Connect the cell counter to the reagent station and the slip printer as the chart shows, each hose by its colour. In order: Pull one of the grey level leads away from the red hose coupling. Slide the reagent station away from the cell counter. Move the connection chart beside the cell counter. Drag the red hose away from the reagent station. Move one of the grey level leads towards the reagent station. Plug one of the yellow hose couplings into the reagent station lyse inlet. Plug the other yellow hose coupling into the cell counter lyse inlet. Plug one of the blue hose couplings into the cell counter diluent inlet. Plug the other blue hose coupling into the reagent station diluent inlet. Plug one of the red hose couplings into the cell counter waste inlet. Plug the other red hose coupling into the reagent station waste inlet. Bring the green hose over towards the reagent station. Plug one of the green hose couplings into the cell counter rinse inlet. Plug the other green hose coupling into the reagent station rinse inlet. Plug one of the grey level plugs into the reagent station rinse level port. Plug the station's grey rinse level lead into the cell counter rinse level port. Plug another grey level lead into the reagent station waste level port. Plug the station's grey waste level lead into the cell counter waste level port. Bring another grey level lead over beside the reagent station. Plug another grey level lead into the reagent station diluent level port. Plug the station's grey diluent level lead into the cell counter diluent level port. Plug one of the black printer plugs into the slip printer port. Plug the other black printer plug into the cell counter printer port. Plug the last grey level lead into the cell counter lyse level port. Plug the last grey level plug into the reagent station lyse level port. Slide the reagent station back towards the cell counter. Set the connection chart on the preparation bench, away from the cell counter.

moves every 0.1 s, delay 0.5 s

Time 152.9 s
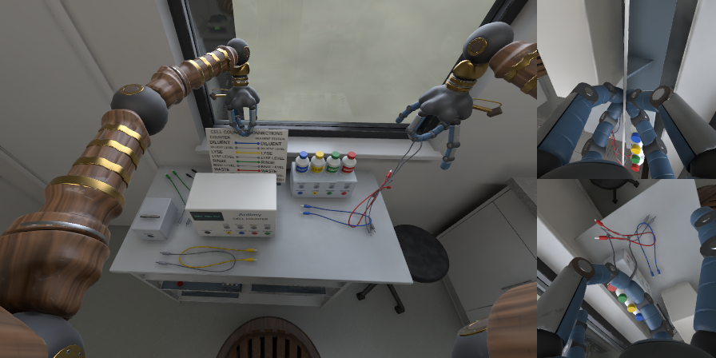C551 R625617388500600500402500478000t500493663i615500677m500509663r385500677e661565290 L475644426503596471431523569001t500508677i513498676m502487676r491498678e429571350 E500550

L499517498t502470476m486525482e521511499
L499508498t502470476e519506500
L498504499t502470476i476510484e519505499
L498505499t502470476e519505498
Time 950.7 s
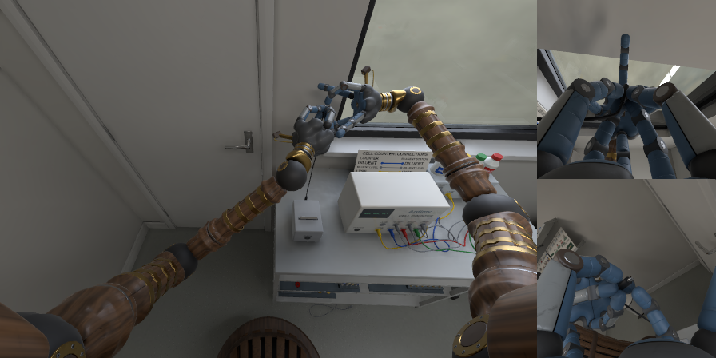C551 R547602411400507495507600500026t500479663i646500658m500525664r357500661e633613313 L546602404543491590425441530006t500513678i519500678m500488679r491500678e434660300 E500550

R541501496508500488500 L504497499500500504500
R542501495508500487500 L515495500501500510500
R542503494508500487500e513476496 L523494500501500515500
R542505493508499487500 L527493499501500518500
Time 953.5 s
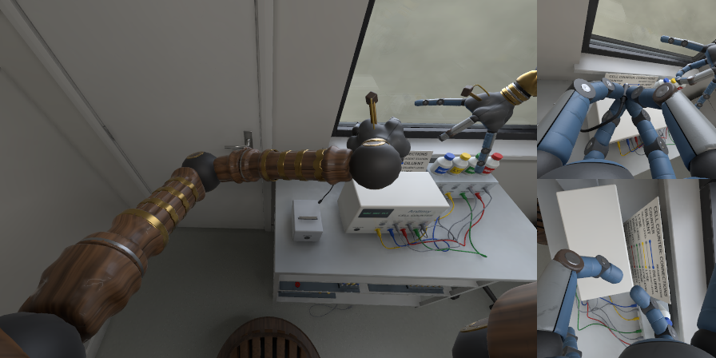C551 R650622397460591514576524561022t500480663i646500657m500521663r354500657e663575284 L577599368544543579545414522005t500513678i519500677m500488679r491500677e455608343 E500550

Lt500493497
hold
hold
hold
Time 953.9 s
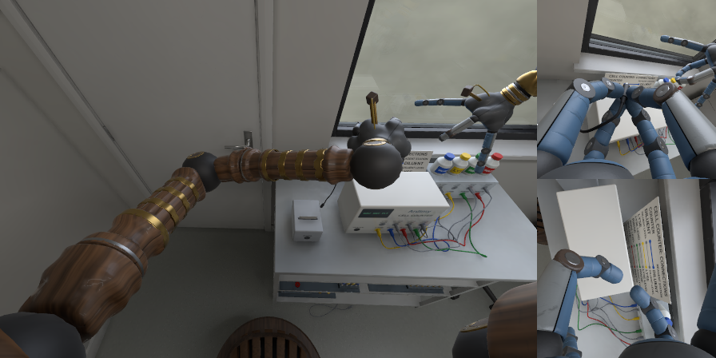C551 R650622397460591515576524560022t500480663i646500657m500521663r354500657e663575284 L577599368544543579545414522006t500513678i519500678m500488679r491500678e455608343 E500550

hold
hold
hold
hold
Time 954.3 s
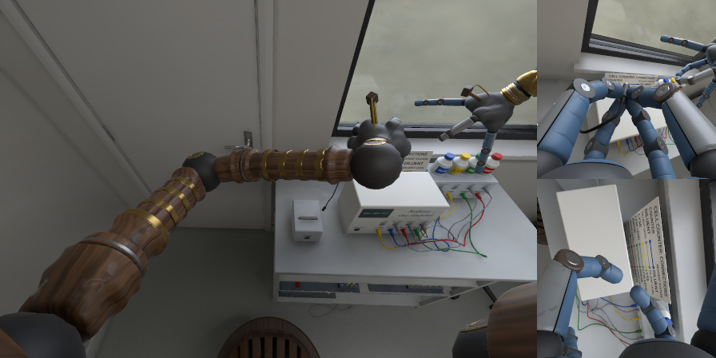C551 R650622397460591514576524560022t500480663i646500657m500521663r354500657e663575283 L577599369544543579545413522006t500513678i519500678m500488679r491500678e455608343 E500550

hold
hold
hold
hold
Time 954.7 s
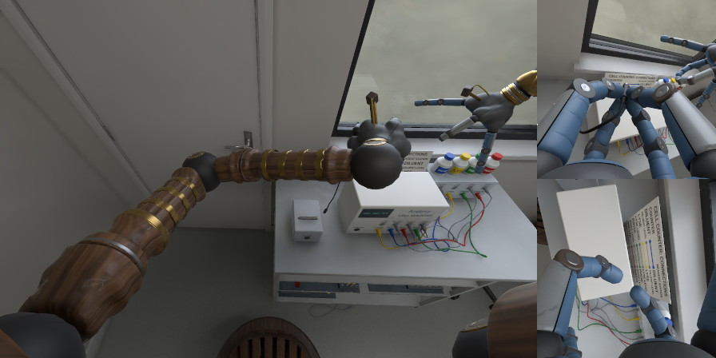C551 R650622397460591515576524560022t500480663i646500657m500521663r354500657e663575284 L577599369544543579545413522006t500513679i519500678m500488679r491500678e455608343 E500550

hold
hold
hold
hold
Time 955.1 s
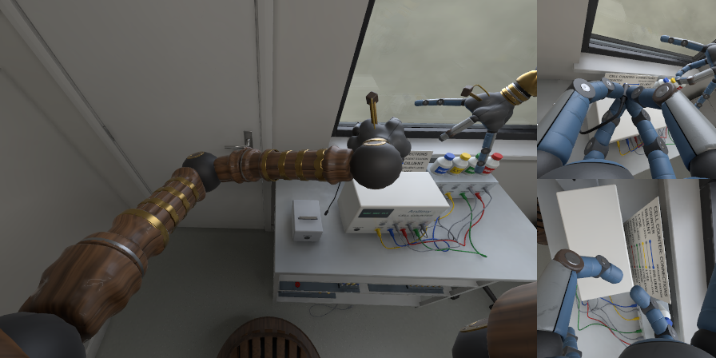C551 R650622397460591514576524560022t500480663i646500657m500521663r354500657e663575283 L577599369544543579545413522006t500513679i519500678m500488679r491500678e455608343 E500550

hold
hold
hold
hold
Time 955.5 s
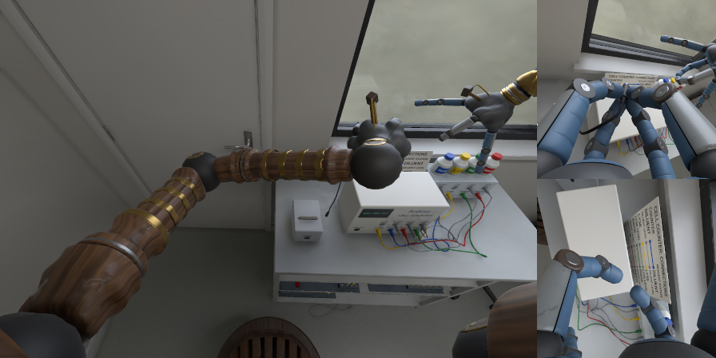C551 R650622397460591514576524560022t500480663i646500657m500521663r354500657e663575284 L577599369544543579545413522006t500513679i519500678m500488679r491500678e455608343 E500550

hold
hold
hold
hold
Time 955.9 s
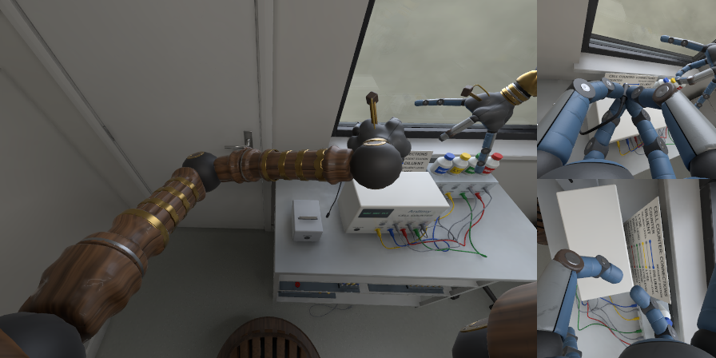C551 R650622397460591514576524560022t500480663i646500657m500521663r354500657e663575284 L577599369544543579545413522006t500513679i519500678m500488679r491500678e455608343 E500550

hold
hold
hold
hold
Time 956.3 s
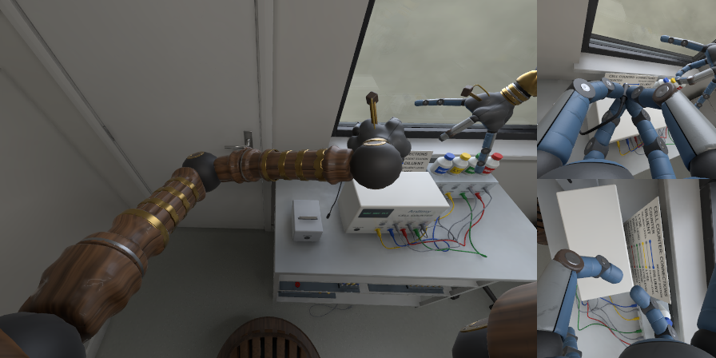C551 R650622397460591514576524560022t500480663i646500657m500521663r354500657e663575284 L577599369544543579545413522006t500513679i519500678m500488679r491500678e455608343 E500550

hold
hold
hold
hold
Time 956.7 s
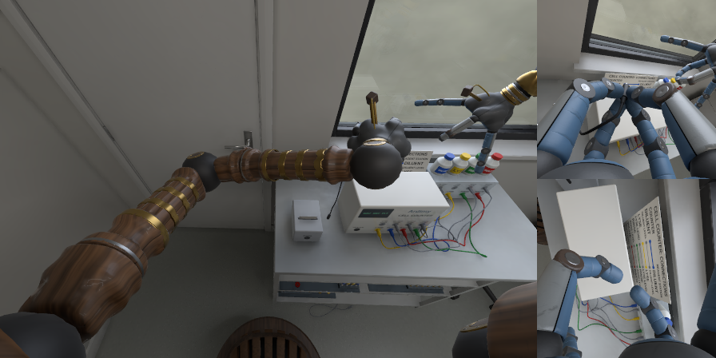C551 R650622397460591514576524560022t500480663i646500657m500521663r354500657e663575284 L577599369544543579545413522006t500513679i519500678m500488679r491500678e455608343 E500550

hold
hold
hold
B498498500
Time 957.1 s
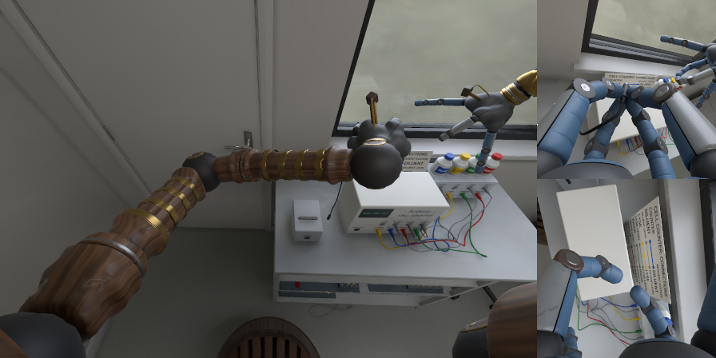C551 R650622397460591514576524560022t500480663i646500657m500521663r354500657e663575284 L577599369544543579545413522006t500513679i519500678m500488679r491500678e455608343 E500550

B491492500
B480483500
B469475501
L503497492 B461468501
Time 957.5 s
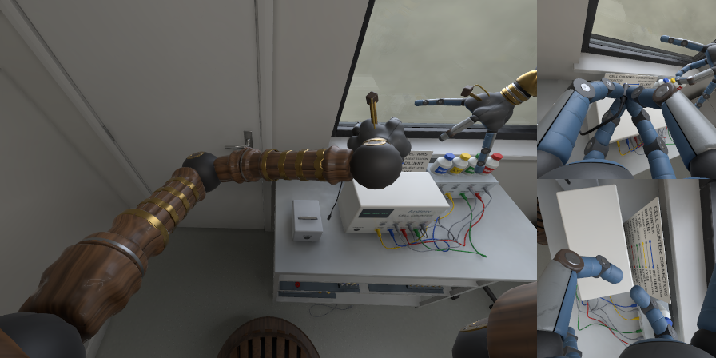C551 R650622397460591514576524560022t500480663i646500657m500521663r354500657e663575284 L577599369544543579545413522006t500513679i519500678m500488679r491500678e455608343 E500550

B456463500
B454462500
B456463500
B461467500
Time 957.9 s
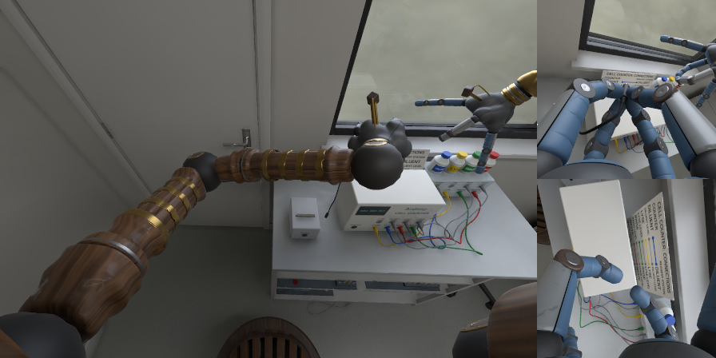C551 R651622395461591514576524560022t500480663i646500657m500521663r354500657e665575280 L578599367544543579545413522006t500513679i519500678m500488679r491500678e457608340 E500550

B468473500
L496500502500500500500 B477481500
B487490500
hold
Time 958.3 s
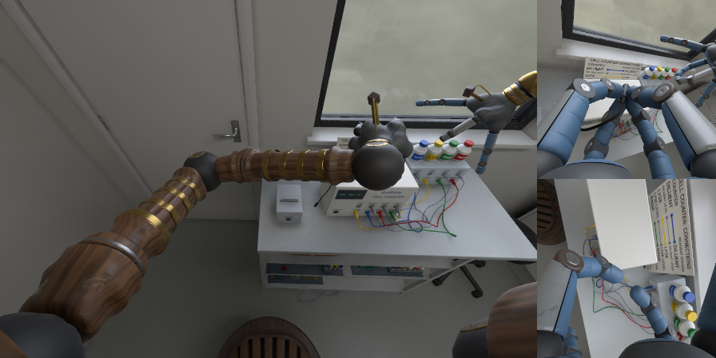C551 R650622397460590515576524560022t500480663i646500657m500521663r354500657e662575285 L577598369544543579545414521006t500513679i519500678m500488679r491500678e454608344 E500550

hold
hold
hold
hold
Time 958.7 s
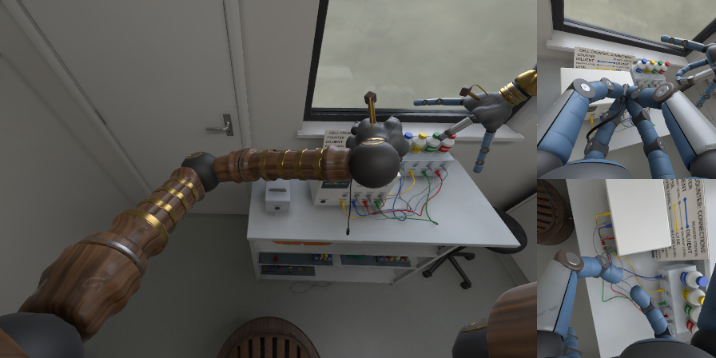C550 R649622398460591515576524560022t500480663i646500657m500521663r354500657e661575286 L576599370544543579546414522006t500513679i519500678m500488679r491500678e452609344 E500550

hold
hold
hold
hold
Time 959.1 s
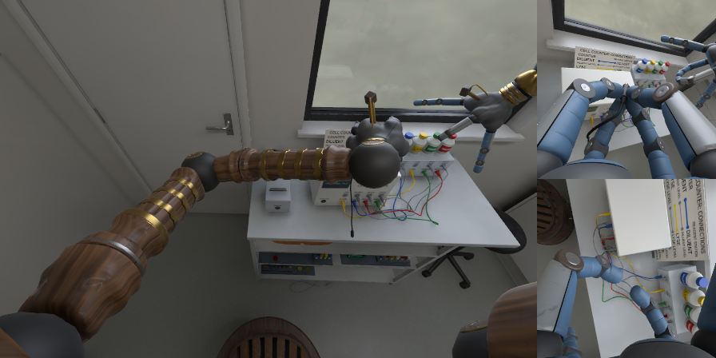C551 R650622397461591514576524560022t500480663i646500657m500521663r354500657e664575283 L577599369544543579545414522006t500513679i519500678m500488679r491500678e455608342 E500550

hold
hold
hold
hold
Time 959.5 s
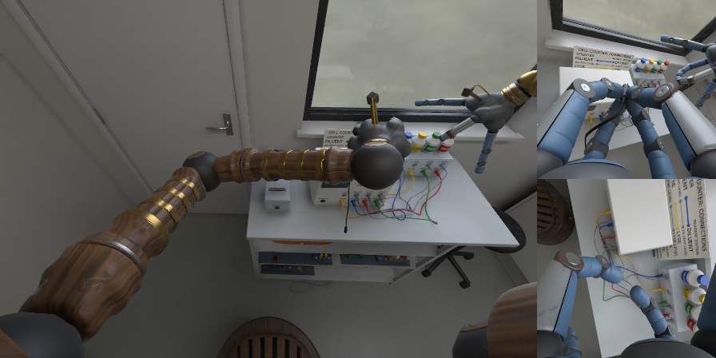C551 R650622397460591515576524560022t500480663i646500657m500521663r354500657e663575284 L577599369544543579546414522006t500513679i519500678m500488679r491500678e454608343 E500550

hold
hold
hold
hold
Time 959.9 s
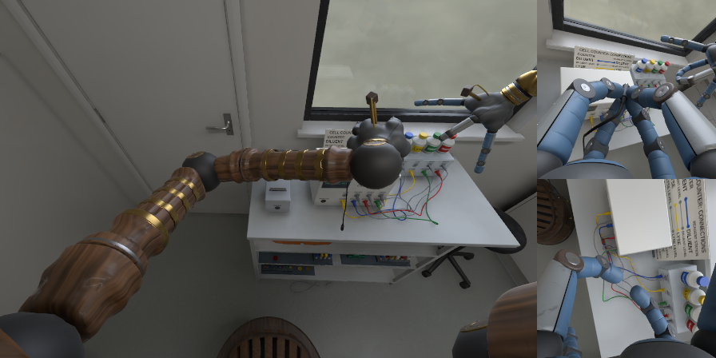C551 R650622397460591514576524560022t500480663i646500657m500521663r354500657e663575283 L577599368544543579545414522006t500513679i519500678m500488679r491500678e455608342 E500550

hold
hold
hold
L499499498
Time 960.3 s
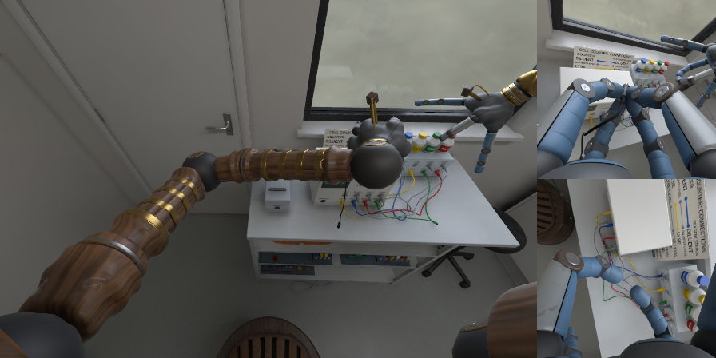C551 R650622397460591515576524560022t500480663i646500657m500521663r354500657e663575284 L577599369544543579545414522006t500513679i519500678m500488679r491500678e455608343 E500550

hold
hold
hold
hold
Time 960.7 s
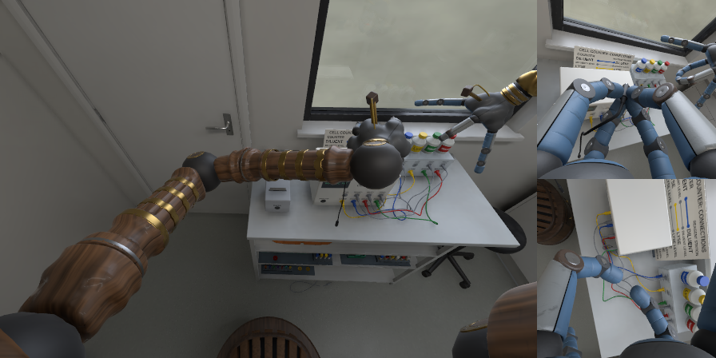C551 R650622397460591514576524560022t500480663i646500657m500521663r354500657e663575283 L577599369544543579545414522006t500513679i519500678m500488679r491500678e455608343 E500550

hold
hold
hold
hold
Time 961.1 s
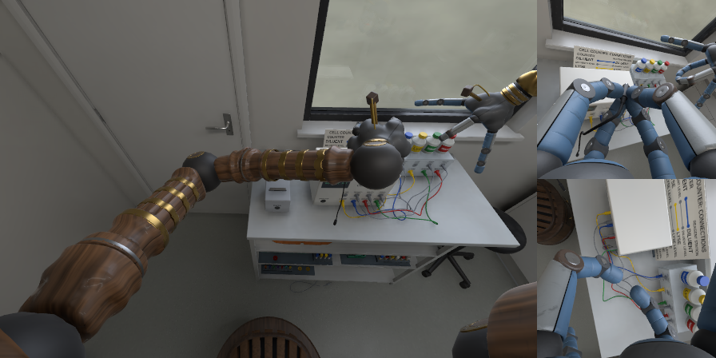C551 R650622397460591514576524560022t500480663i646500657m500521663r354500657e663575283 L577599368544543579545414522006t500513679i519500678m500488679r491500678e455608343 E500550

hold
hold
hold
hold
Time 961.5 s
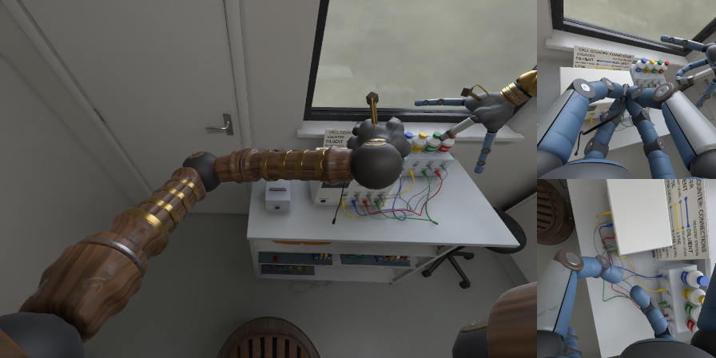C551 R650622397460591514576524560022t500480663i646500657m500521663r354500657e663575284 L577599368544543579545414522006t500513679i519500678m500488679r491500678e455608343 E500550

hold
hold
hold
hold
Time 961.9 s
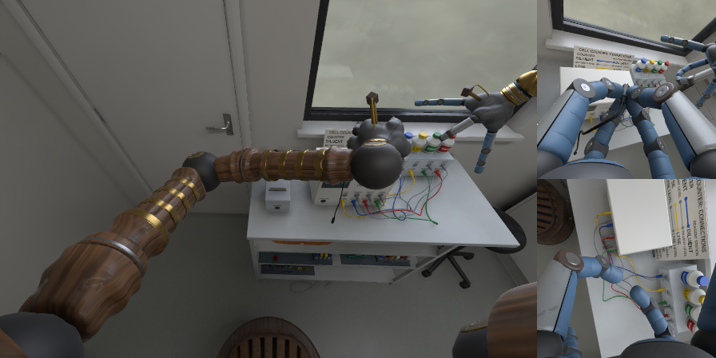C551 R650622397460591514576524560022t500480663i646500657m500521663r354500657e663575283 L577599368544543579545414522006t500513679i519500678m500488679r491500678e455608343 E500550

hold
hold
hold
hold
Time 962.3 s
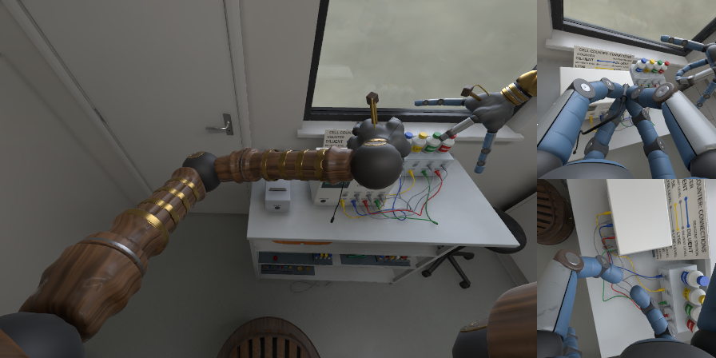C551 R650622397460591514576524560022t500480663i646500657m500521663r354500657e663575284 L577599368544543579545414522006t500513679i519500678m500488679r491500678e455608343 E500550

hold
hold
hold
hold
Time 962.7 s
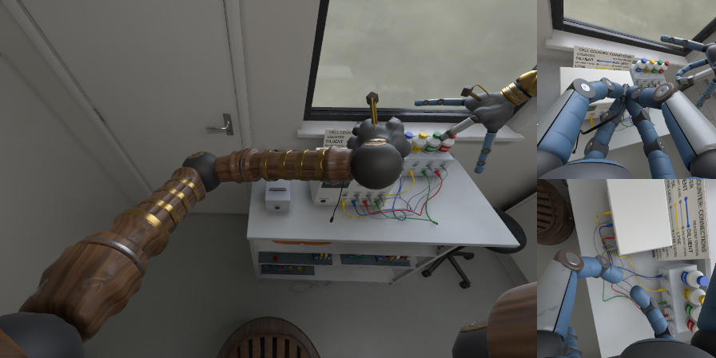C551 R650622397460591514576524560022t500480663i646500657m500521663r354500657e663575284 L577599368544543579545414522006t500513679i519500678m500488679r491500678e455608343 E500550

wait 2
Rt500502500m500498500 L501510504
Rt500501499m500497498r501500501 L503521509500499501500
Rt500507495i495500504m500489492r504500504 L503528512
Rt500503500i500499500m500496500r501500500 L503530511501499501500t500493496i491500495m500512493r509500494
Rt500505497i497500502m500492495r502500501 L499532510501499502500
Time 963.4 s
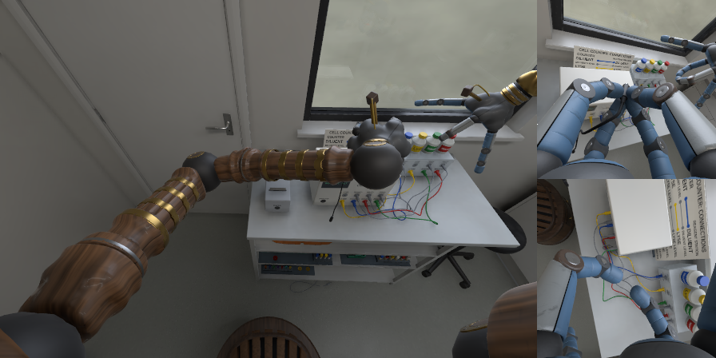C551 R650622397460591514576524560022t500480663i646500657m500521663r354500657e663575284 L577599368544543579545414522006t500513679i519500678m500488679r491500678e455608343 E500550

Rt500498503i502500498m500504504r498500498 L495532507501499502500t500492496i489500495m500513493r511500494
Rt500502499i501500500m500497499r499500499 L490531504501499502500t500494496i492500496m500511494r509500495
Rt500507496i496500503m500490494r504500503 L485531502501498503500
Rt500501500i501500500m500498500r500500501 L481529501501498503500
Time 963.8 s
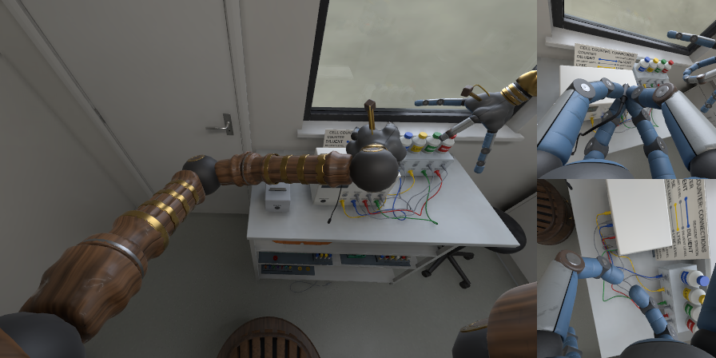C551 R650622397460591515576524560012t500484660i644500659m500515659r355500659e663575284 L579608373542543580546414522006t500513679i519500678m500488679r491500678e453613341 E500550

R496499499t500497503i502500499m500505504r498500499 L478527500500498503500
R484499505499501499500 L475524499500498503500
R471500513499501498500 L473522499501498503500
R460501518499501497500 L471521499501498504500e480513493
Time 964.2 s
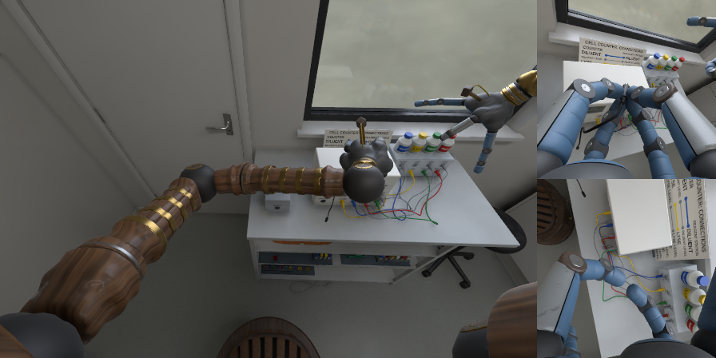C551 R650622397460591515576524560009t500485661i645500658m500514660r355500658e663575283 L576623376539544581549416522006t500513678i519500677m500487679r491500678e449619338 E500550

R455501520498502496500i502500498e488495526 L471521498501498504500e481512492
R455500520498502496500e486494529 L472522497501497503500
R455501520498502497500e485494528 L473522497500497503500
R455503518498502497500 L473522497500498504500
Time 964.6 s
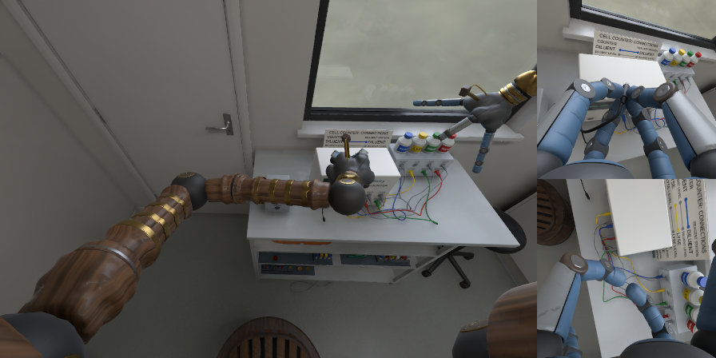C551 R646622399461591514577524560011t500484662i645500658m500515662r354500658e662575287 L567635377535544583552418522006t500513678i519500677m500488679r491500678e440624336 E500550

R455502517499502497500 L473522497501498504500
R454503516499502497500 L474522497501497504500t500493497i491500496m500512494
R453506514498502496500e480498527 L474524496501497504500i492500496m500511494
R453507512498502496500e479495528 L474524497501498503500
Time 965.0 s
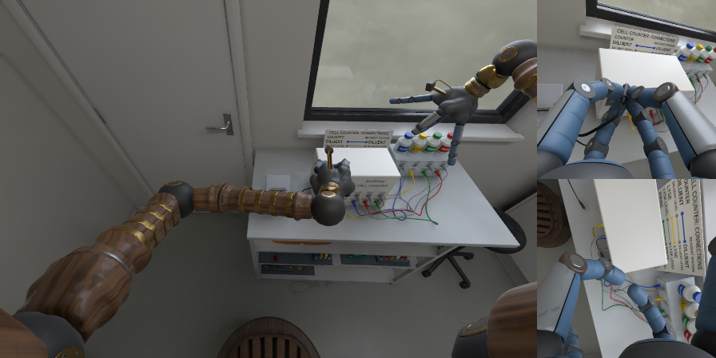C551 R628624407467593512580521557013t500484663i644500659m500516663r354500658e657573297 L555645376530545584555420523006t500513678i519500677m500488679r491500678e431630332 E500550

R452507511499502496500e478497528 L475524497501498503500
R452509509499502496500e477502527 L476525496501497504500
R453509508498502496500e475500527 L477525496501497504500
R453512506498502497500e474500527 L477527496501497504500
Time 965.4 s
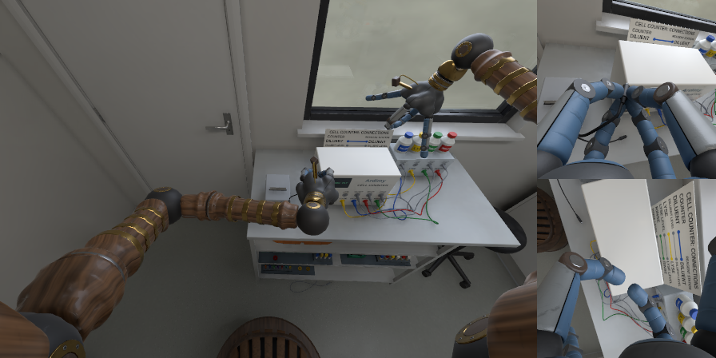C551 R608625415472595510582519554013t500484663i644500659m500516663r354500658e650571308 L543654375524545586559423524006t500513678i519500678m500488679r491500678e422632328 E500550

R453512505499502496500e473502526 L478527496501497504500
R453513504499502496500e472502525 L479527496501497504500
R453514503498502496500e470504524 L480528495501498504500
R454516503498502496500e468506524 L480529495501498504500
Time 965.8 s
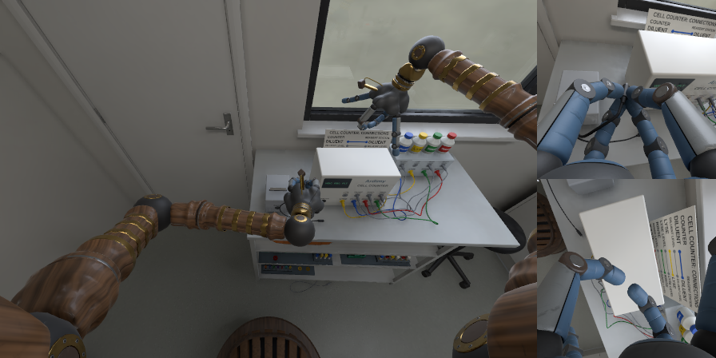C551 R588630420478597508585515550013t500484663i644500659m500516663r354500658e641570319 L533666374519545587562426524006t500513679i519500678m500488679r491500678e415635324 E500550

R454519502499502496500e467505524 L481529496501497504500
R456522500499502496500e467506522 L483530495501497504500
R458522499499502496500e466510520 L485530495501497504500
R459525497499502496500e465512519 L486531495501498504500
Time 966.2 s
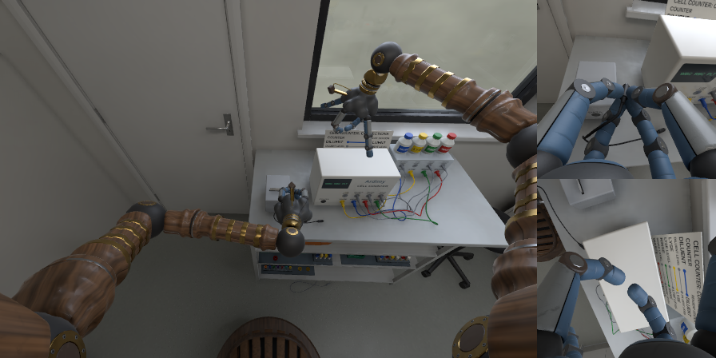C551 R568636423484599506588511547013t500484663i644500659m500516663r354500658e630571329 L524679373513544589565429526006t500513679i519500678m500488679r491500678e411638321 E500550

R461529496499502496500e466512517 L488533494501498503500
R463531495499502496500e466515515 L491533494
R465532495499502496500e466516513 L493532495500499502500
R467535494499503497500e467517511 L495532498500499502500t500493496i491500496m500512493
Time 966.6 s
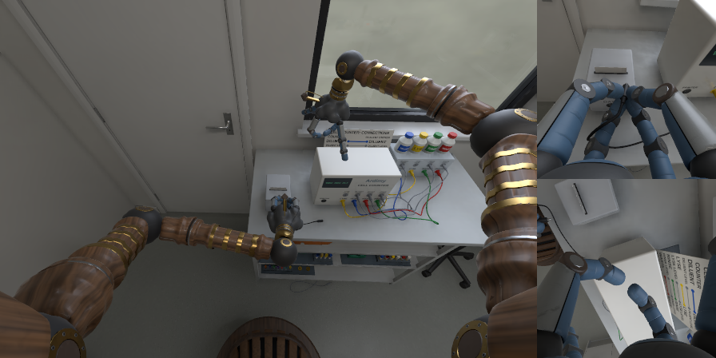C551 R549645423491600503590507544013t500484663i644500659m500516663r354500658e616573337 L516692371507543590569432527006t500513679i519500678m500488679r491500678e410641317 E500550

R470538493499503497500e465519511 L496531500500499501500i492500496m500511494
R473538493499502496500e467520507 L498524504i491500495m500512493
R475540493499501496500e467521505 L499518504t500492495i489500494m500513492r511500493
R479542494e471523503 L499509503t500493496i491500495m500512493r510500495
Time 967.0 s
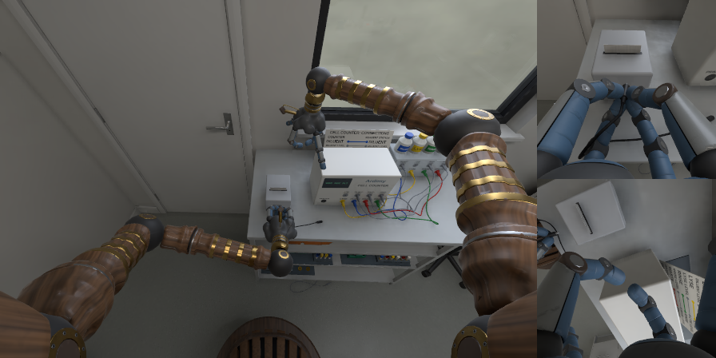C551 R533659422497600501591502541013t500484663i644500659m500516663r354500658e603579344 L512706370503542591570434527006t500513679i519500678m500488679r491500678e411645313 E500550

R483543493e477525500 Li492500496m500511494r509500495
R489543493e482525498
R492540495e483523497
R495531496
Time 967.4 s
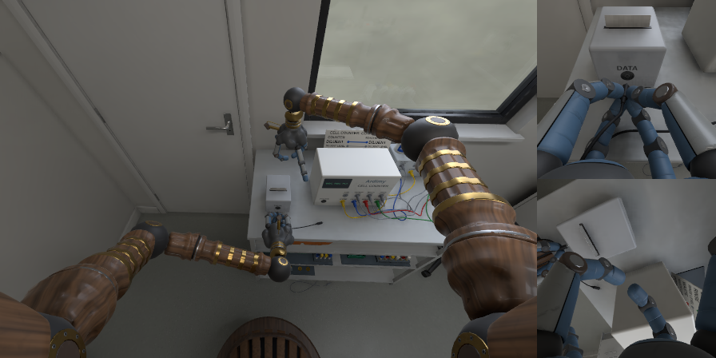C551 R521676420503600498593498537013t500484663i644500659m500516663r354500658e589587347 L510719371501541591571436528005t500513679i519500678m500488679r491500678e414649311 E500550

R496521496
R498510497 L500499499
hold
hold
